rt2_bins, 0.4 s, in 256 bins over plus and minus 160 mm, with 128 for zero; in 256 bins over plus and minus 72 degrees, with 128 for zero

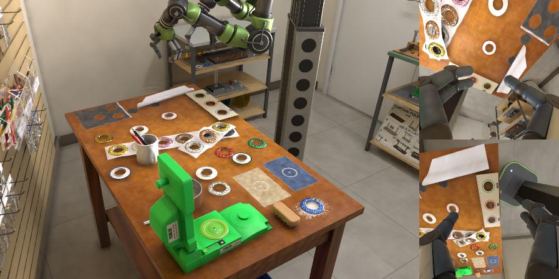R 351 64 262, -1 -1 -100, -86 -52 1, 112, tips 0 -65 146, 12 64 147, -12 64 147. L 484 256 261, -1 1 -100, 82 -58 -1, 48, tips 0 33 129, 12 -32 131, -12 -32 131. Base. Camera 304 1769 827, 0 -85 -53, -100 -1 1

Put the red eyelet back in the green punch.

0 127 128 94 128 128 128 28 128 128 128 128 128 128 128 128 128 127 128 95 128 128 128 158 128 128 128 128 128 128 128 128 128 128 128 128
